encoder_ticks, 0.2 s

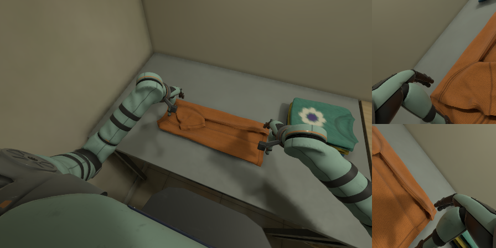R joints 33 38 -44 118 49 -98 81, 447 -117 64, 0 0 -100, 98 18 0, 81, tips 13 -11 103, 18 89 104, 4 90 105. L joints 16 28 -10 115 51 -98 49, 470 242 66, 0 0 -100, -99 11 0, 81, tips 13 10 103, 17 -89 104, 3 -90 105. Torso joints 275. Base. Head 22 53. Camera 107 29 589, 48 23 -85, 38 -92 -4
2429,2477,1548,3393,2607,931,2974,81,13,-11,103,18,89,104,4,90,105,2231,2370,1935,3362,2629,928,2607,81,13,10,103,17,-89,104,3,-90,105,275,0,0,2048,2303,2654

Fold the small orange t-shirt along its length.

2430,2496,1550,3402,2621,958,2936,81,13,-9,104,18,87,105,4,87,105,2250,2368,1923,3359,2648,920,2594,81,12,9,104,17,-87,105,3,-87,105,276,0,0,2048,2303,2654
